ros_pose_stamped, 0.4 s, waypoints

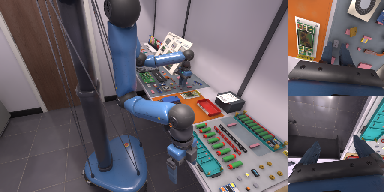R 241 -532 88, 12 -23 -97, 89 46 0, 94. L 516 80 43, 0 0 -100, -22 98 0, 24. Base. Camera 33 -763 602, 18 79 -59, 98 -21 3
right_pose: {position: {x: 0.2406, y: -0.5319, z: 0.0882}, orientation: {x: 0.518, y: 0.846, z: -0.066, w: 0.109}}
right_gripper: {position: 0.0940}
left_pose: {position: {x: 0.5161, y: 0.0804, z: 0.0426}, orientation: {x: -0.111, y: 0.994, z: -0.001, w: 0.001}}
left_gripper: {position: 0.0238}
base: {forward: 0.0000, left: 0.0000, turn_left: 0.000}

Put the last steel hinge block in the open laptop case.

right_pose: {position: {x: 0.2405, y: -0.5316, z: 0.0883}, orientation: {x: 0.518, y: 0.846, z: -0.067, w: 0.109}}
left_pose: {position: {x: 0.5158, y: 0.0808, z: 0.0231}, orientation: {x: -0.111, y: 0.994, z: 0.000, w: 0.001}}
base: {forward: 0.0001, left: 0.0000, turn_left: 0.000}
